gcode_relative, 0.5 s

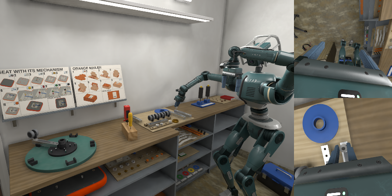R 443 -532 871, 16 -39 -91, -91 -41 1, 24. L 431 213 1202, 0 0 -100, 0 -100 0, 110. Base. Camera 1171 1121 1408, -23 -94 -25, -97 24 1

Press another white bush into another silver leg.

T1 G91 G1 X0.3 Y-1.2 Z-9.8 A0.0 B0.0 C0.0 S0.0
